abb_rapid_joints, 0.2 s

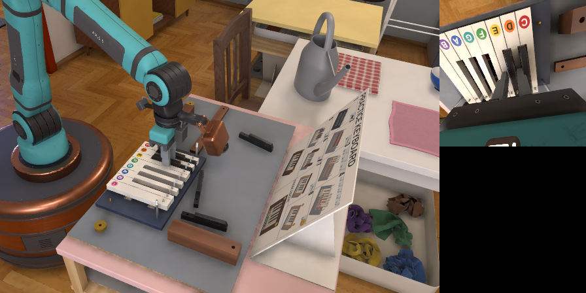R joints 9 9 98 0 72 -16, 733 -107 66, 0 0 -100, -12 99 0, 19. Camera 1153 -714 731, -32 70 -64, 88 47 8
MoveAbsJ [9.1,9.5,98.4,0.1,72.2,-16.2], vmax, fine, tool0;
g_MoveTo 19.3;

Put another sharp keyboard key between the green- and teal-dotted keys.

MoveAbsJ [9.1,9.4,98.3,0.2,72.3,-16.2], vmax, fine, tool0;
